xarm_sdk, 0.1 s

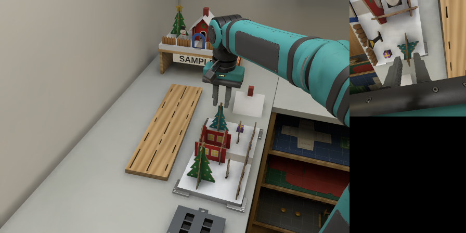R 504 -176 943, 0 0 -100, 87 50 0, 23. Camera -29 444 1497, 62 -51 -60, -64 -77 -1
arm.set_servo_cartesian([504.0, -175.9, 943.1, -179.8, 0.0, 119.8])
arm.set_gripper_position(182)

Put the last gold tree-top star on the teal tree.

arm.set_servo_cartesian([503.7, -175.9, 943.3, -179.9, 0.0, 119.8])
arm.set_gripper_position(313)
